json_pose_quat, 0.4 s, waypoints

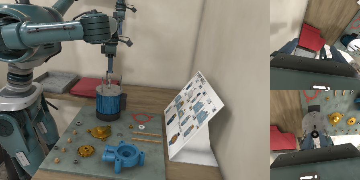R 391 -14 262, 0 -1 -100, 0 -100 1, 25. L 440 373 396, 0 0 -100, 0 -100 0, 110. Base. Camera 394 -969 553, 12 92 -38, 99 -10 8
{"right": {"position": [0.391, -0.014, 0.262], "rotation": [0.007, 1.000, 0.000, 0.000], "gripper": 0.025}, "left": {"position": [0.440, 0.373, 0.396], "rotation": [0.000, -1.000, 0.000, 0.000], "gripper": 0.110}, "base": [0.000, 0.000, 0.000]}

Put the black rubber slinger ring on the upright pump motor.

{"right": {"position": [0.391, -0.015, 0.252], "gripper": 0.023}}
